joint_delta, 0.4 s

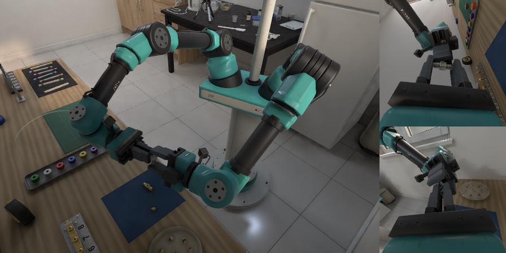R joints 1 64 48 70 84 -110, 788 -59 175, -2 100 -1, 100 2 -2, 8. L joints -2 64 74 -103 -74 112, 788 -31 175, 0 -100 -1, 38 1 -92, 39. Camera 1097 255 651, -65 -38 -66, -50 87 0

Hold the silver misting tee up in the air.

R501497508506495044492 L500500499500501944490
